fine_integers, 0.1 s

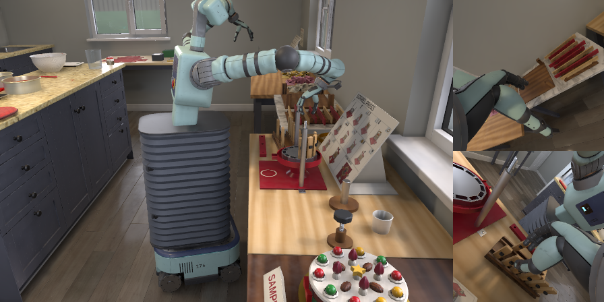R 493 -271 187, 0 1 -100, -99 15 0, 31, tips 13 18 104, 18 61 105, 3 61 105. L 378 415 429, 0 0 -100, -100 0 0, 81, tips 13 10 103, 18 -89 104, 3 -90 105. Base. Camera -133 -1648 629, 18 91 -39, 98 -20 -2
49279,-27090,18682,-20491,23805,99,3057,1257,1751,10444,1762,6070,10508,312,6066,10496,37810,41505,42904,-22210,22213,27,8060,1268,1035,10330,1783,-8905,10425,345,-8954,10525,0,0,0

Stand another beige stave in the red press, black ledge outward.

49360,-21285,17752,-20437,23829,15,3094,1275,1734,10407,1760,6074,10508,315,6073,10492,37801,41506,42888,-22215,22221,15,8060,1268,1035,10330,1783,-8905,10425,345,-8954,10525,1,-7,2
